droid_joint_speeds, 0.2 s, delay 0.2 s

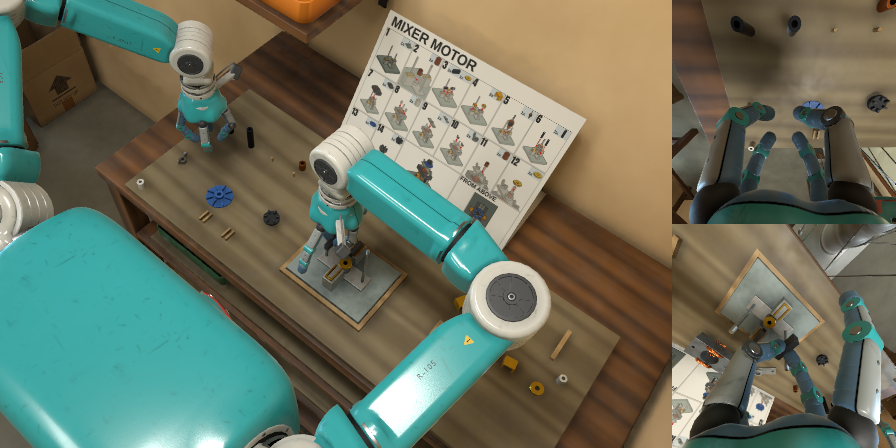R joints 100 36 -71 103 103 -91 -1, 387 -42 162, 0 1 -100, 1 100 1, 2, tips 0 -7 123, 76 0 121, 0 8 123, -76 0 121. L joints 123 72 -124 113 -65 63 3, 424 298 120, 0 0 -100, 71 -71 0, 32, tips 0 23 123, 22 0 123, 0 -22 123, -23 0 123. Torso joints 412. Base. Camera -55 -352 1034, 45 31 -84, 64 -77 6

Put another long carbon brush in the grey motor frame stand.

[-0.18, -0.05, -0.13, 0.04, -0.22, 0.13, 0.03, 1.00, 0.000, 0.000, 0.000, 0.000, 0.000, 0.000, 0.000, 0.000, 0.000, 0.000, 0.000, 0.000, 0.00, 0.00, 0.00, 0.00, 0.00, 0.00, 0.00, 0.75, 0.000, 0.000, 0.000, 0.000, 0.000, 0.000, 0.000, 0.000, 0.000, 0.000, 0.000, 0.000, 0.000, 0.000, 0.000, 0.00]
